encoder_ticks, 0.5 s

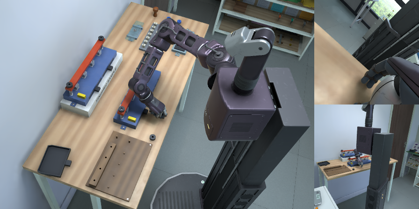R joints 65 61 -112 104 102 -67 -123, 260 -247 14, 0 0 -100, -93 38 0, 35, tips 13 16 105, 20 63 106, 5 63 106, -8 34 55, -18 32 50. Torso joints 825. Base. Camera 405 624 1284, -9 -59 -80, -100 5 8
2785,2740,770,3233,3205,1286,648,35,13,16,105,20,63,106,5,63,106,-8,34,55,-18,32,50,825,0,0,2048

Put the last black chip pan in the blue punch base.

2818,2757,815,3242,3280,1294,751,37,13,15,105,20,64,105,5,64,106,-8,34,55,-17,32,50,825,0,0,2048
